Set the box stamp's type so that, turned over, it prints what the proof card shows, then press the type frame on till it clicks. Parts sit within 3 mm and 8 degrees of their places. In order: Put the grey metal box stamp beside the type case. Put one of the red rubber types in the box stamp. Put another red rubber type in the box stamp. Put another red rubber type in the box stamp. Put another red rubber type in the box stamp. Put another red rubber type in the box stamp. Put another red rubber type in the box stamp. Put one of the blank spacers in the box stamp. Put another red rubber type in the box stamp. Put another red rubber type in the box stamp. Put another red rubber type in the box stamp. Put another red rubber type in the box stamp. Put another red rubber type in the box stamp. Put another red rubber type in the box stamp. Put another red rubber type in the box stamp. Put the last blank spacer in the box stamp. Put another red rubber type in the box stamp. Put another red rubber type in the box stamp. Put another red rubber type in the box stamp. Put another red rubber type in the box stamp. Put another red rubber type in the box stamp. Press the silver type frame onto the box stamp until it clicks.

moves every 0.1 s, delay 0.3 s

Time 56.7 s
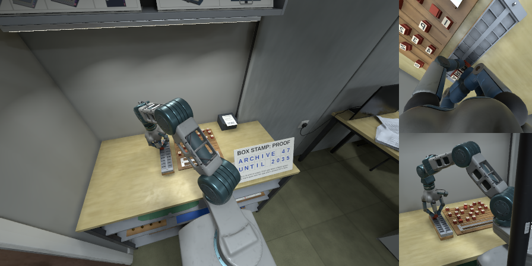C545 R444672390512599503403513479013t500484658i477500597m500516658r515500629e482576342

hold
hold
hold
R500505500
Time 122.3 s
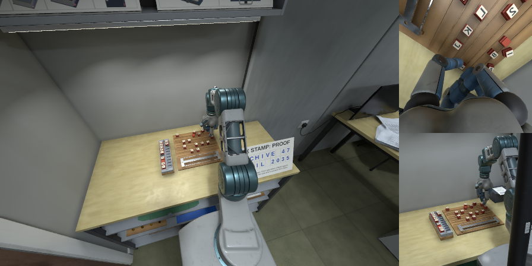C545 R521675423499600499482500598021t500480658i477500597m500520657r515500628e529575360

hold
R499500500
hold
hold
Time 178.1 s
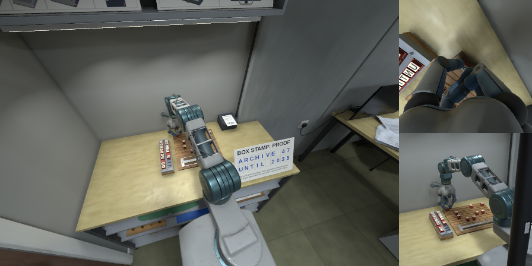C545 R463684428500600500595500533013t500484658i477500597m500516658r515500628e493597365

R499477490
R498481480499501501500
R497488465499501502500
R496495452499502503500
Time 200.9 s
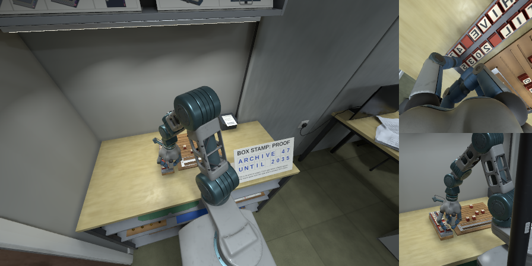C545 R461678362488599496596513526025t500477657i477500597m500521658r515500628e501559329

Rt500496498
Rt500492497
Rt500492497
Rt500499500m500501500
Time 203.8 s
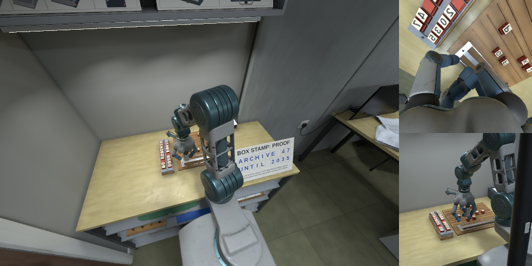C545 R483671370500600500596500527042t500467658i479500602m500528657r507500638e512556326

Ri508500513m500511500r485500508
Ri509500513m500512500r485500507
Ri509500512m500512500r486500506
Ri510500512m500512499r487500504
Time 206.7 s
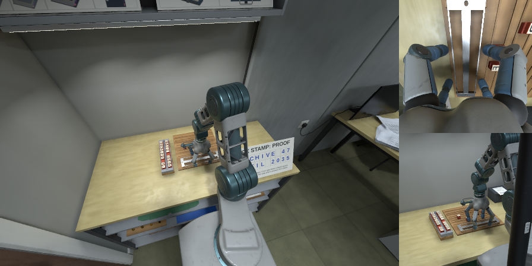C545 R505684378501600500551500586102t500439658i561500658m500561658r439500658e522561339

R500500500
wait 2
Rt500512500i488500500m500488500r512500500
hold
Rt500512500i488500500m500488500r512500500
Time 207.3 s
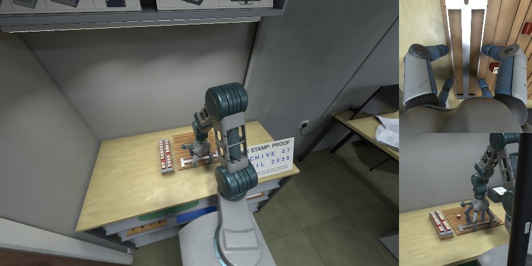C545 R505686378500600500551500586102t500439658i561500658m500561658r439500658e521561340

Rt500503499i495500499m500495499r504500499
Rt500511498i483500497m500483497r516500497
Rt500519495i470500492m500471492r528500492
Rt500521495i467500491m500467491r532500491
hold
Rm500469491
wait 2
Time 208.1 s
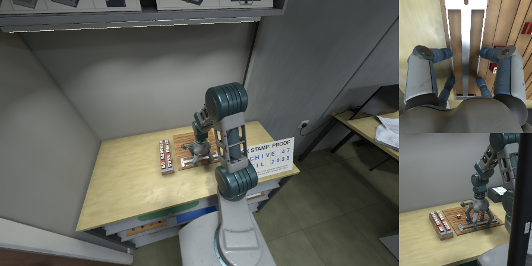C545 R505686378500600500551500586083t500450657i552500657m500552657r449500657e521561340

R500494500
R500488500
R499480500
R497476500500498500500
R491479501500492500500
R483486502500485500500
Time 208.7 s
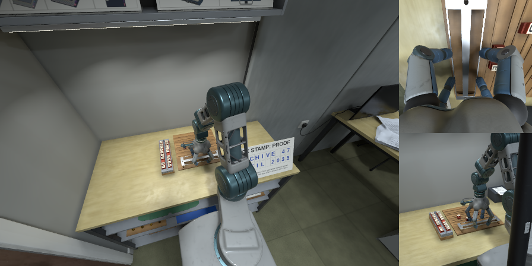C545 R505682378500600500551500586083t500450657i552500657m500552657r449500657e522560338

R471493503500476500500
R461498504500468500500
R452500505499460500500
R446500506500456500500
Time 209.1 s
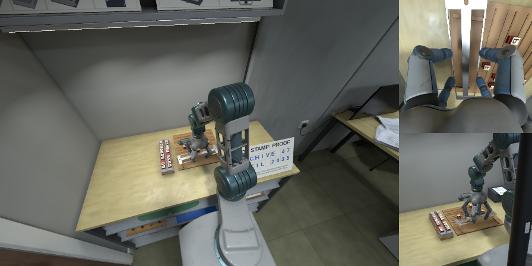C545 R499674378500600501537499593083t500450657i552500657m500552657r449500657e523558333

R444500506500454500500
R444500505500454500500
R447500505500455501500
R451500505500459501500
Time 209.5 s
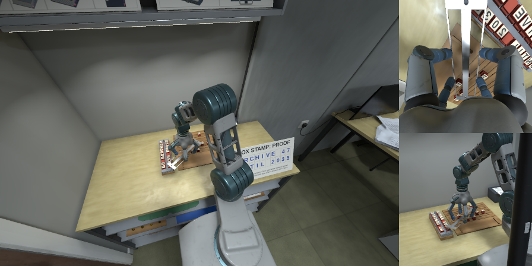C545 R479674380500600500479500598083t500450657i552500657m500552657r449500657e513561336

R460500504501466501500
R469500503501475501500
R482502502501485500500
R491505502500492500500
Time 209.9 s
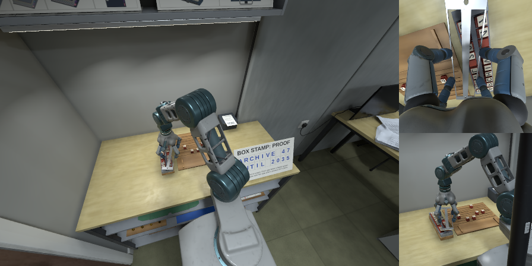C545 R457674382500600499425501566083t500450657i552500657m500552657r449500657e500567340

hold
hold
R501500500501500501500
R500500500
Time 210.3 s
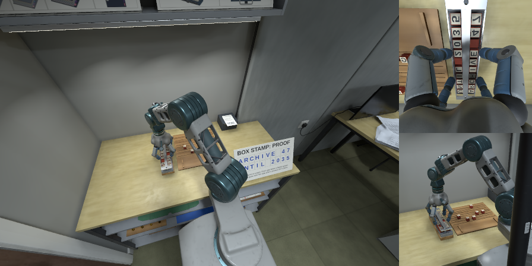C545 R450676383500600500413501549083t500450657i552500657m500552657r449500657e494571342

hold
R500501500m501469491
R500504500m501469491
R500506500m501469491
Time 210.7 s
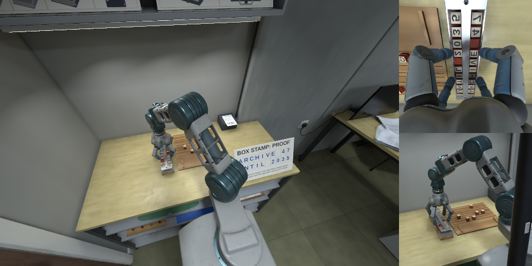C545 R450676383500600500413499549083t500450657i552500657m500552657r449500657e494571342

R500506500m501469491
R501504499m501469491
Rm502469491
R500500500m502469491
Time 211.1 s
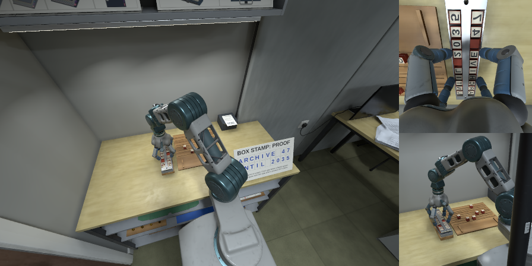C545 R450678383500600500413499549083t500450657i552500657m500552657r449500657e493571342

Rm502469491
Ri468499491m502469491r530499492
Ri468499491m502469491r530499492
R500501500i468499491m502469491r530499492
R500504500i468499491m502469491r530499492
R500506500i468499491m502469491r530499492
R500508500i468499491m502469491r530499492
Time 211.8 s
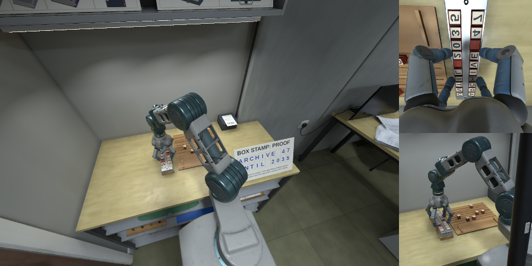C545 R450679383500600500413499549083t500450657i552500657m500552657r449500657e493572342

R500510500i468499491m502469491r530499492
R500512500i468499491m502469491r530499492
R500512500
hold
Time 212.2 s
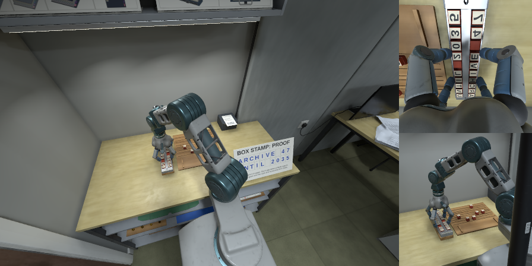C545 R450680384499600501413499549083t500450657i552500657m500551657r449500657e492572343

hold
R500507501
R500503501
R500501500
R500499500
hold
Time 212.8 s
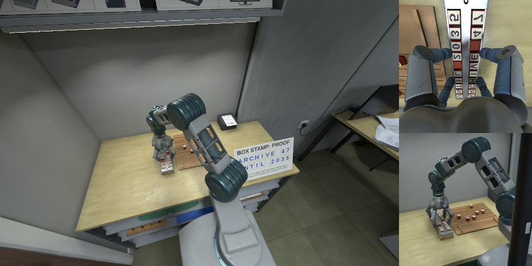C545 R450680384499600501413499549082t500449657i552500657m500551657r449500657e492573344

R500499501
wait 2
R500500500t500510498i484500497m500484497r516500497
R500501500t500501500i501500500m500501500r499500500
Rt500498500i502500500m500502500r498500500
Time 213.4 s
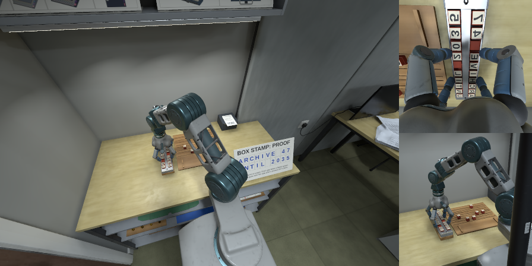C545 R450680383500600501413499549083t500449657i552500657m500551657r449500657e493572343

Rt500496500i504500500m500503500r496500500
Rt500491500i508500500m500508500r491500500
Rt500490500i509500500m500509500r490500500
Ri506500500r493500500
Rt500498500i502500500m500503500r498500500
R500498500
R500495500i499500500m500499500
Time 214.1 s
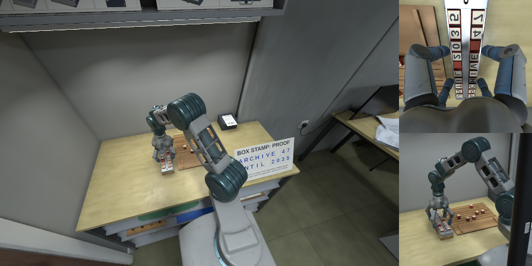C545 R450680383500600500413499549100t500440657i560500657m500559657r440500657e493572343

R500490500
R500484500
R500476500
R501470500
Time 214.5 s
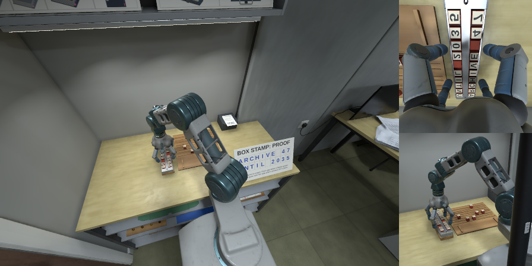C545 R450679383500600500413499549105t500438657i562500657m500562657r438500657e493572343

R501466498
R502465494
R502465489
R503465486499500499500
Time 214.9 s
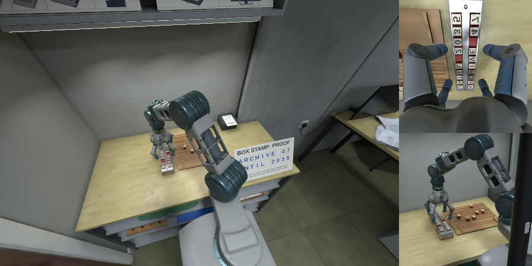C545 R450670383499600501413499549105t500438657i562500657m500562657r438500657e496568340

R504468484
R504473485
R503480488
R502487492
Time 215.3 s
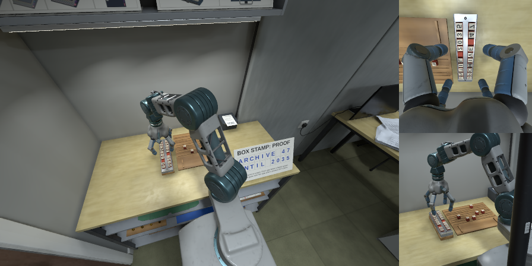C545 R451655379500600500413499549105t500438657i562500657m500562657r438500657e501563334

R501494495
R500498498
hold
hold
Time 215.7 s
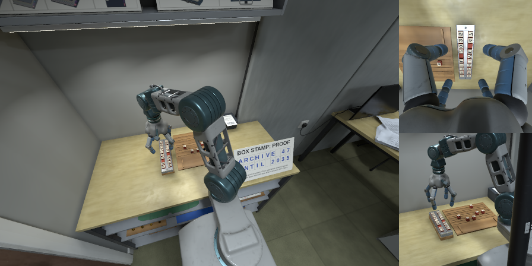C545 R453646374500600500413500549105t500438657i562500657m500562657r438500657e505559329

hold
hold
hold
hold
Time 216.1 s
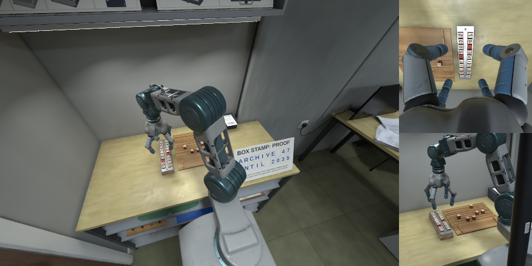C545 R453645374500600500413500549105t500438657i562500657m500562657r438500657e505559328

hold
hold
hold
hold
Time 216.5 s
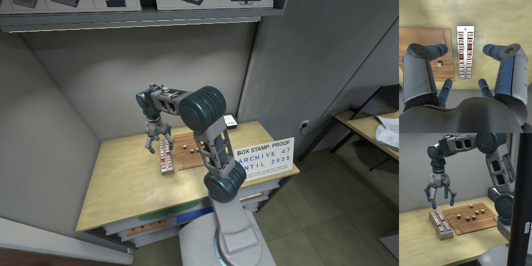C545 R453645374500600500413500549105t500438657i562500657m500562657r438500657e505559328

hold
hold
hold
hold
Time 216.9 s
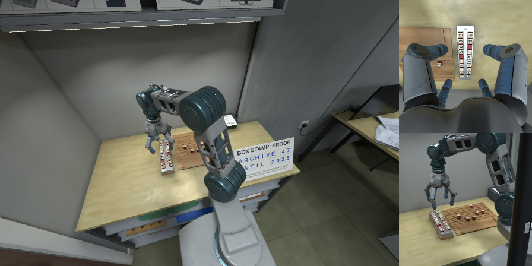C545 R453645374500600500413500549105t500438657i562500657m500562657r438500657e505559328

done
